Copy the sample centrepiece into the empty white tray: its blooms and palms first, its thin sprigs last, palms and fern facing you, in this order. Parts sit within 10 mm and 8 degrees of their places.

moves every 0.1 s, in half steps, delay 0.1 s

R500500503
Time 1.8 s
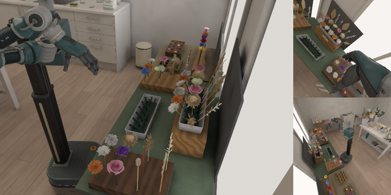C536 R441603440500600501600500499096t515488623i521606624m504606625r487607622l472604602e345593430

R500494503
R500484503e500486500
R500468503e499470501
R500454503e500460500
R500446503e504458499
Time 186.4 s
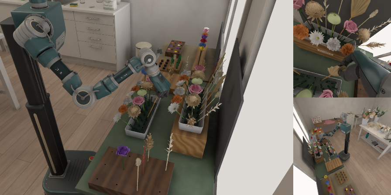C536 R521657478484595528586527456000t515538624i524552626m507553625r491540558l480538555e436642452

Rt500499500i500501500m500501500l501500500
Rt500499500i500502500m500502500l500500499
Rt500498500i500503500m500503500
Rt500498500i500503500m500503500
Rt500493500i500511500m500508500r500500503l500500502
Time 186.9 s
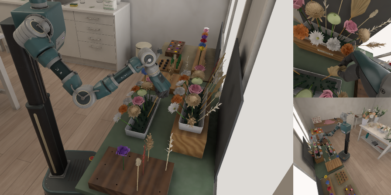C536 R521657478484595528586527456004t515536624i524554626m507555625r491540558l479538555e436642452

Rt500495500i500509500l500501503
Ri500506499m499505500r500499504
Rr499501504l501500502
Rr499501504l500500502
Rr500501503
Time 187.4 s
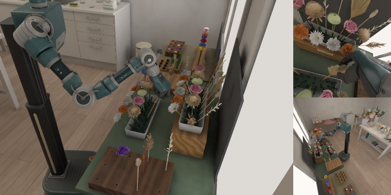C536 R521657478484595528586527456018t515531624i524563626m507563625r491539562l478539558e436642452

R500492500r500500502l500500501
R501480496
R504464493r500500501
R506450489
R506450489
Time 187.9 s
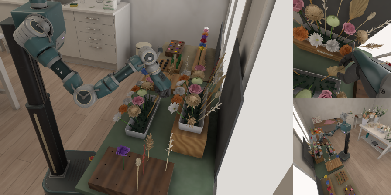C536 R522653477484595527586527456018t515530624i524564625m506563625r490540566l478539560e438640452

R504460490
R500480489
R497494477
R496504456493496499500
R493510433486492497500
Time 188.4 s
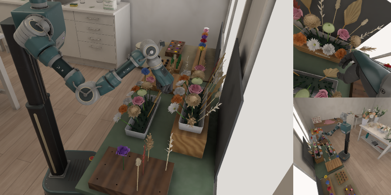C536 R523646473484595528586527456018t515530624i524564625m506563625r490540566l479539560e441636450

R488518414479488496500
R478524404473486496500
R469530401469484494500
R462534402468484493500
R460536405468484493500
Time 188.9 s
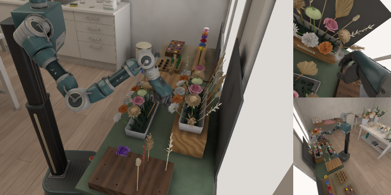C536 R520651451485599508591517461018t515530624i524564625m506563625r490540566l479539560e432637437

R458534406468484493500
R465530414472486494500e432492440
R472524426480488497500
R481518443489494497500
R486512463496498499500
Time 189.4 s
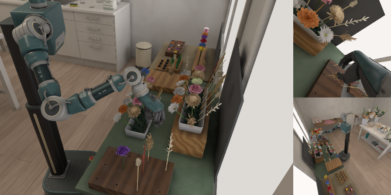C536 R511660426491598482596504471018t515530624i524564625m506563625r490540566l479539560e415637422

R493506482
R496500493
hold
hold
hold
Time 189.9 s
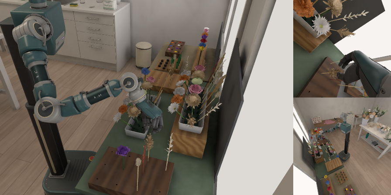C536 R509661420491598480596503472018t515530624i524564625m506563625r490540566l479539560e412636419

R497508500t500494500i500506500m500506500
R497518497t500489500i500511500m500512500
R496538490t500484500i500516500m500516500
R494550489t500486500i500513500m500513500
R493558487
R493552490
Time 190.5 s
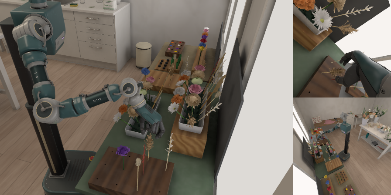C536 R509669418491598481596503472049t515515624i524579625m506579625r490540566l479539560e409638420

R494538494
R496522499
hold
R499502501
hold
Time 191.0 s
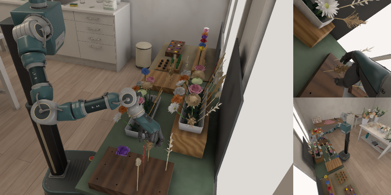C536 R508677416491598480596503472056t515511624i524582625m506582625r490540566l479539560e407640420

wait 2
Rt500506500i500495500m500495500
hold
Ri500495500m500495500
Rt500504500i500495500m500495500
Rt500504500i500495500m500495500
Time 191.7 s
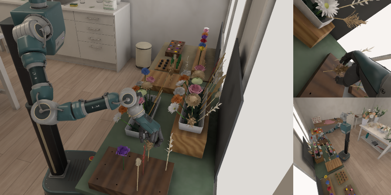C536 R508677416491598480596503472045t515517624i524577625m506577625r490540566l479539560e407640421

Rt500504500i500495500m500495500
Rt500504500i500495500m500495500
Rt500504500i500496500m500495500
Rt500499500i500495500m500499500
Rt500504499i500499500m500498499
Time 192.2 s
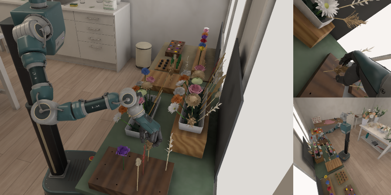C536 R508677416491598480596503472035t515520625i524570625m506570626r490540566l479539560e407640421

Rt500510498i499498499m500497498r500500498l500501498
Rt501514497i499497499m500495498r500500497l501500497
Rt501512498l501501497
Ri499494499m500494498r500500497l501501497
Rr500500497
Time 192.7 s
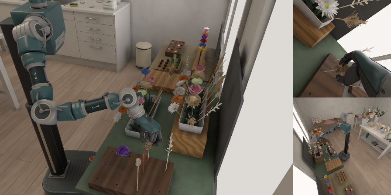C536 R508677416491598480596503472032t515523624i524570625m506570625r490540563l479539557e407640420

Rm500493498r500500497l500500498
Ri500495499m500494499r500500497l500500498
Rl501499500
hold
Rt500509498
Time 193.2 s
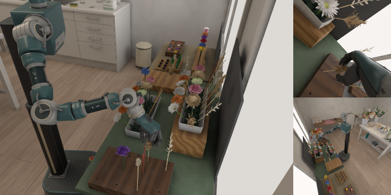C536 R508677416491598480596503472030t516523624i524568625m506569625r490540559l479540554e407640421

Rl501499501
hold
hold
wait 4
R494498506496500499500
R493496510494500497500
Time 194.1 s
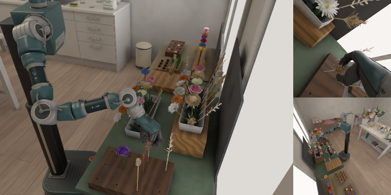C536 R508677416491598480596503472029t516524624i524568625m506569625r491540559l480539555e407640420

R494488508
R497474506
R499450501
R496430501
R491424506504500499500
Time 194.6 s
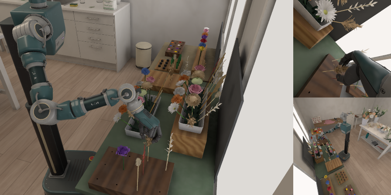C536 R508671417493597478596501472029t516525624i524568625m506568625r491540559l480539555e407639420

R483434511513500496500
R472452517521500493500
R462466521528500492500
R455486528534498492500
R453502529537498489500
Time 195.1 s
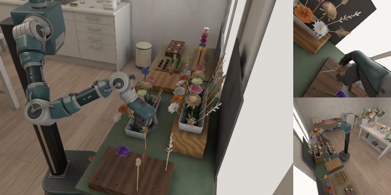C536 R502658421498600494596500472028t515525624i524568625m506568625r491540559l480539555e404637416

R455520528537498489500
R457530525537500489500
R460538525538500490500
R462540524538500490500
R462538524535498490500
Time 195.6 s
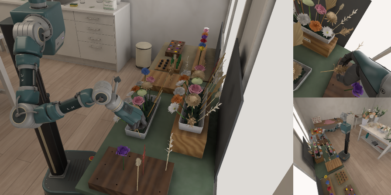C536 R492664428507596527596500472028t515525624i524568625m506568625r491540559l480539555e388643418

R462534524533498490500
R462530524528500492500
R463526522523500494500
R470520521513500496500
R480514520506500497500
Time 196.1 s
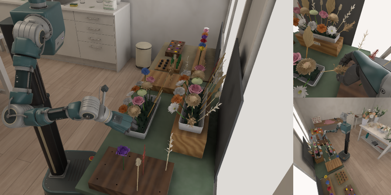C536 R483672435514586550596500472028t515525624i524568625m506568625r491540559l480539555e374650426

hold
hold
R499500501
hold
hold
R497508503501500499500
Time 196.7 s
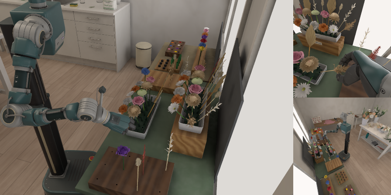C536 R481674436515585551596500472028t515525624i524568625m506568625r491540559l480539555e371651428

R497518503
R497528506504500499500
R500528508
R500520508501502499500
R499508504
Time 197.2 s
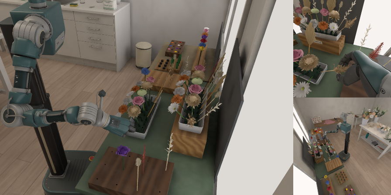C536 R481678437515584552596500472028t515525624i524568625m506568625r491540559l480539555e370653430

hold
hold
hold
R497498506501500499500
R497500508
R497502508
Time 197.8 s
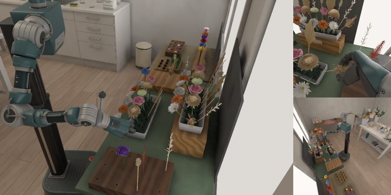C536 R481680438517583553596499471028t515525624i524568625m506568625r491540559l480539555e370653431

R499504507
R501506507
R503510509
R503512511
R504516516
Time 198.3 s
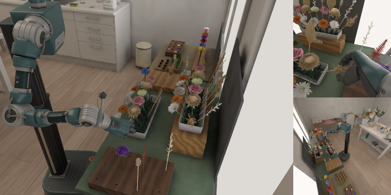C536 R482682439517583553596499471028t515525624i524568625m506568625r491540559l480539555e370654432

R506518520
R506520523
R504520524
R503516523
R500510517
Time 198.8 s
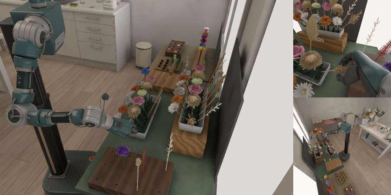C536 R483687444517583553596499472028t515525624i524568625m506568625r491540559l480539555e371656435

R499504510
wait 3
Rt500504499i500498499m500498499l500500501
Rt499500500i500500501m500499500l500500501
Rt500499500i500501500m500501500l501500500
Rt500499500i500502500m500502500l501500500
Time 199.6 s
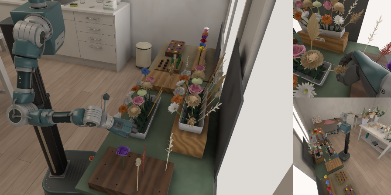C536 R484688446517583553596499472029t515524624i524568625m506569625r490540559l479539556e371657436

Rt500498500i500503500m500503500
Rt500497500i500503500m500503500
Rt500493500i500507500m500507500r500500502l500500501
Ri500507500l500500503
Rm500505500
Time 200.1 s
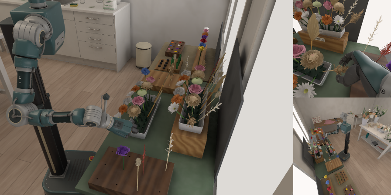C536 R484688446517583553596499472039t515520624i524573625m506574625r491540559l480539556e371657436

Rm500502500r500500502l500500503
Rl500500501
Rr500500502l500500501
R497494497r499500502
R496484493t500500501
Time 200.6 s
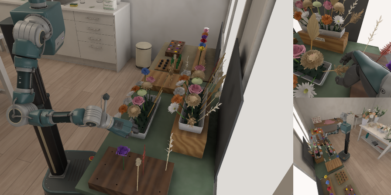C536 R484688446517583553596499472048t515515624i524578625m506578625r491540562l479538559e371657436

R490464482r500500502
R486442469r500500502
R490424456
R502416451496500501500
R527416451487500504500
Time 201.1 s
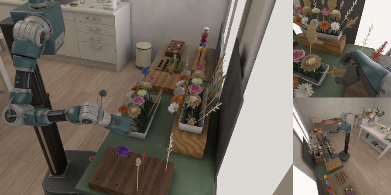C536 R482677439517583553596499471048t515515625i524578625m506578625r490540566l479538559e370653431

R555422456479500507500
R581432468476500510500
R596440478473500510500
R602444486473500510500
R602448489472502508500
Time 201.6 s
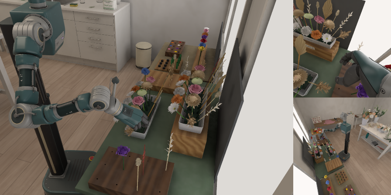C536 R497660428511592539596500472048t515515625i524578625m506578625r490540566l479538559e390642418

R598446485472502508500
R592444471472500508500
R579444452472500508500
R563448432473500507500
R543458424477502506500
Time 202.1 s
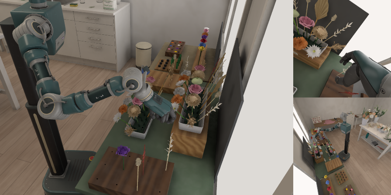C536 R521647420502599515596503472048t515515625i524578625m506578625r490540566l479538559e419629418

R527472428484500504500
R516492448
R507506470497500500500
R501510490
R499506499
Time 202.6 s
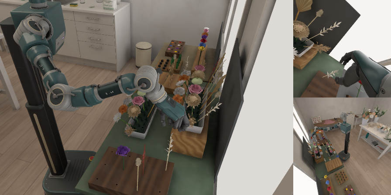C536 R529642405498600504596503472048t515515625i524578625m506578625r490540566l479538559e428620418

R497500503499500499500
hold
hold
R497508503t500503500i500497500m500497500
R497520503t500505500i500495500m500495500
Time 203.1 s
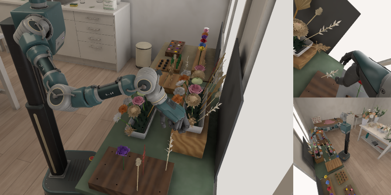C536 R529643404498600503596503472048t515515625i524578625m506578625r490540566l479538559e428620418

R497538503t500505500i500495500m500495500
R497544503t500505500i500495500m500495500
R499540504t500504499i500498500m500498500l500501500
R499524504t500508498i499496499m500496499r500500498l500501498
R497512503t500501500i500499500m500499500r500500501l500501500
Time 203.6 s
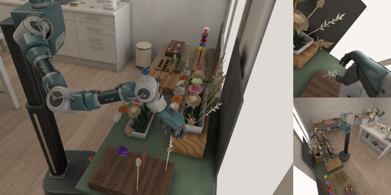C536 R529651404498600503596503472035t515521625i524572625m506572625r490540566l479539559e427623419

Rt500504500i500498500m500497500r500500499
Rt500499500i500501500m500499500r500500501l500500501
Rt500498500m500501500
Ri500501500m500501500
Rt500503500i500497500m500495500
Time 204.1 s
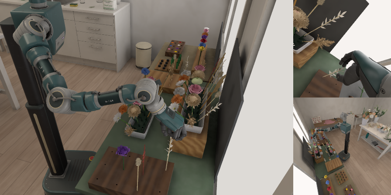C536 R529653404498600503596503472031t515525624i523570625m506570625r490540566l478539559e426624419

Rm500495500
Rt500504500i500496500m500495500
Rt500503500i500497500m500495500
Ri500497500m500495500
Rt500503500i500497500m500495500
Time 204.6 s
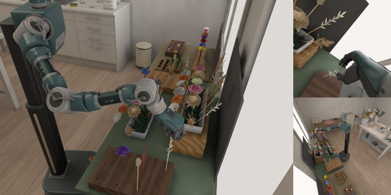C536 R529653404498600503596503472021t515528624i523566625m506564625r490540566l478539559e426624419

Rt500503500i500497500m500495500
Rt500503500i500497500m500495500
Rt499503500i500496500m500495500
Rt499503500m500495500
Rt500503500i500496500m500495500
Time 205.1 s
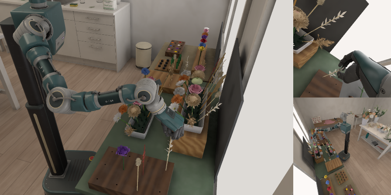C536 R529653404498600503596503472010t515533624i524561625m506555625r490540566l478539559e426624419

Rt500503500i500496500m500496500
Rt500504501i500496501
Ri500496500
Rt500505500i500495500
Rt500505500
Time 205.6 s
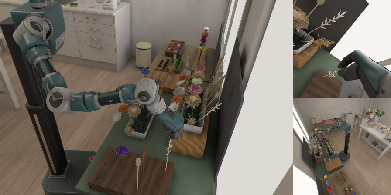C536 R529653404498600503596503472000t515538625i524555626m506551626r490540566l478539559e426624419

Rt500506498i500497499m500497499
Rt501509496i499496498m499494497r500500497l501500498
Rt501511495i499496498m499492496
Rr500500497l501501497
Rr500500497
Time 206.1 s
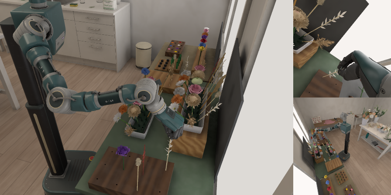C536 R529653404498600503596503472000t516540624i524552625m506549625r490540563l479540557e426624419

Rt500507498i499498499m500495498l500500498
Rt499507498r500500497l500500498
Rl500500498
Rr500501497l500501498
Rl501499501
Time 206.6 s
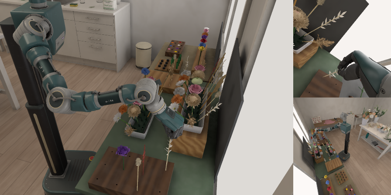C536 R529653404498600503596503472000t516540624i523552625m507549625r490540560l479540554e426624419

Rl501499501
hold
Rl501499501
hold
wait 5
R493498510497500497500
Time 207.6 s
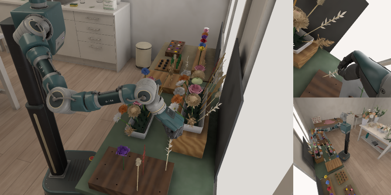C536 R529653404498600503596503472000t516540624i523552625m507549625r490541558l479539555e426624419

R490496516494500497500
R491486514
R496470507
R497442503
R496422504503500500500
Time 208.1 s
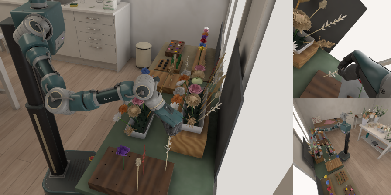C536 R528650405499600501596501472000t516540624i523552625m507549625r490541558l479539555e425624419

R489416511508500503500
R479430524516502504500
R466454542525504506500
R457480556534504509500
R453514561538504510500
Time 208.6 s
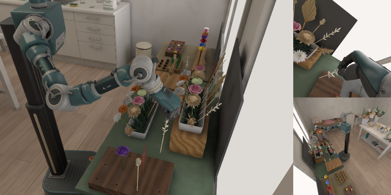C536 R524634412497599514595507470000t516540624i523552625m507549626r490541558l479539555e427619417

R454538559538504510500
R456552558538506510500
R459550555537506509500
R462544552532504507500
R464536549525502506500
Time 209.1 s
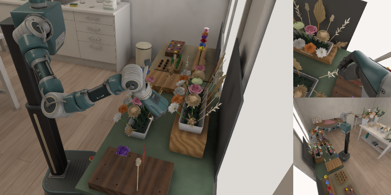C536 R513643427491589546592525471000t516540624i523552625m507549626r490541558l479539555e421629419

R473524538
R481514527506500503500
R490504513
hold
R497498503
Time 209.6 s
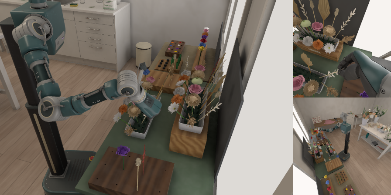C536 R508648434489584554592530473000t516540624i523552625m507549626r490541558l479539555e416635421

hold
hold
R499502504496500499500
R497506506493500496500
R496510510493502496500
R494510511493502496500
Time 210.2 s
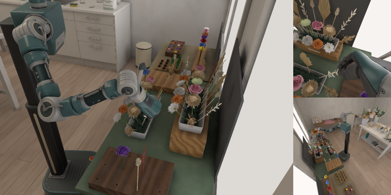C536 R508649434490585551592527472000t516540624i523552625m507549626r490541558l479539555e415635421

R496508510
hold
hold
hold
hold
R497500503
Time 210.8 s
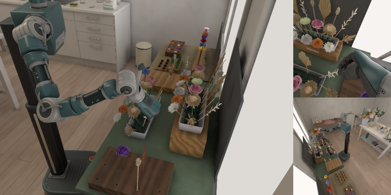C536 R508650435492587549592526470000t516540624i523552625m507549626r490541558l479539555e413637421

R497500503497500500500
R497506506
R497512506
R496518510
R496520513
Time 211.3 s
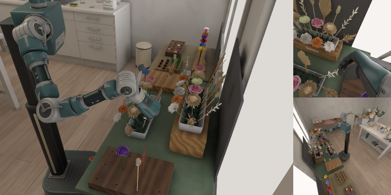C536 R508652436492587548592525470000t516540624i523552625m507549626r490541558l479539555e413637421

R494522520
R494524523
R494524520
R494522517
R496514513
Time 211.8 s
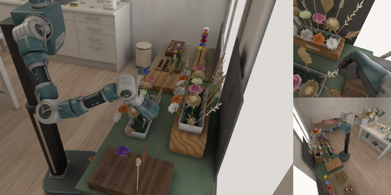C536 R507658440492587548592525470000t516540624i523552625m507549626r490541558l479539555e411640423

R497506508
hold
R497500503
hold
hold
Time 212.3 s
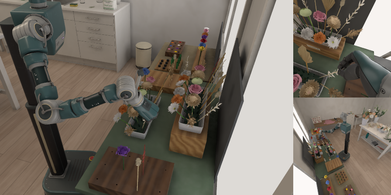C536 R507660441492587548592525470000t516540624i523552625m507549626r490541558l479539555e410641424

hold
hold
hold
Rt500504499i500499500m500498499l500500501
Rt499500500i500499500m500499500l500500501
Rt500499500i500501500m500501500l501500500
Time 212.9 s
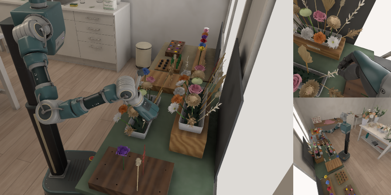C536 R507660441492587548592525470000t516539625i523553625m507550626r490541558l479539555e410641424

Rt500499500i500502500m500502500l500500499
Rt500498500i500503500m500503500
Rt500497500i500503500m500503500
Rt500492499i500509500m500512499r500500502l501500502
Rt500491499i500510500m499513499l500501503
